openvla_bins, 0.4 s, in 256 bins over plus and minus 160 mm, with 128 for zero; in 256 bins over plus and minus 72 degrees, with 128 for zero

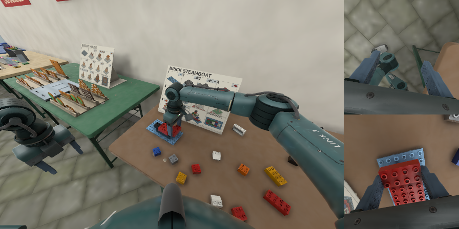R 13 74 578, 1 78 63, -60 51 -62, 63. L -366 158 398, 0 77 64, 52 -55 66, 73. Base. Head 0 40. Camera 1259, 0 -77 -64

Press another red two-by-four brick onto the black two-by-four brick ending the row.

127 129 129 128 127 128 122 128 128 128 128 128 128 168 128 128 128 128 128
